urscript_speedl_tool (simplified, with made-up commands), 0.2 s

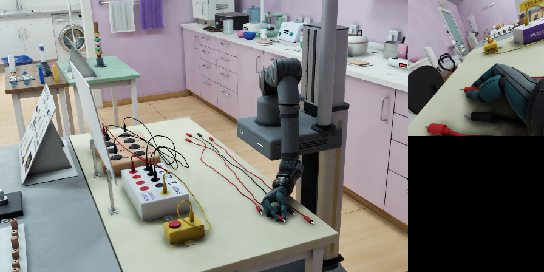R 191 688 1191, 20 40 -89, -98 0 -22, 1, tips 14 29 105, 13 48 107, 5 37 58. Base. Camera 1456, -1 34 94, 100 4 0

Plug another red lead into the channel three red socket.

speedl(in_tool([0.059, 0.005, -0.044, 0.00, 0.00, 0.00]), a=5)
rq_move(255)
set_thumb([0.000, 0.000, 0.000])
set_index([0.000, 0.000, 0.000])
set_middle([-0.001, 0.000, -0.013])
set_base([0.000, 0.000, 0.00])
